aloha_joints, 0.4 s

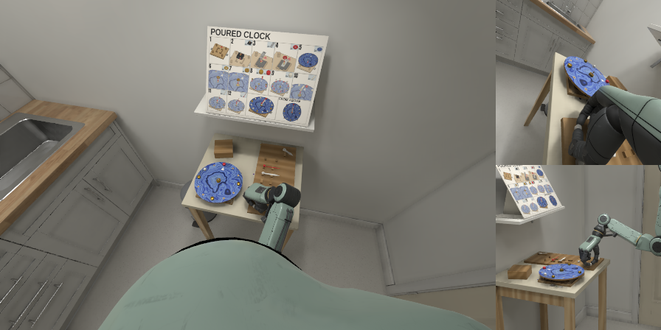R joints 41 0 112 35 -96 -62, 454 -161 19, 0 0 -100, 87 49 0, 1, tips 22 40 128, 25 68 130, 8 52 82, -13 48 74. Torso joints 709. Base. Head -17 53. Camera 101 -22 822, 58 -18 -80, -30 -96 0
[0.710, -0.009, 1.962, 0.603, -1.680, -1.075, 0.01, 0.022, 0.040, 0.128, 0.025, 0.068, 0.130, 0.008, 0.052, 0.082, -0.013, 0.048, 0.074, 0.709, 0.000, 0.000, 0.000, -0.300, 0.920]

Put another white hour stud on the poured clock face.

[0.501, 0.025, 2.025, 0.537, -1.659, -0.862, 0.00, 0.023, 0.043, 0.127, 0.025, 0.065, 0.129, 0.008, 0.053, 0.079, -0.013, 0.050, 0.071, 0.710, 0.000, 0.000, 0.000, -0.298, 0.920]
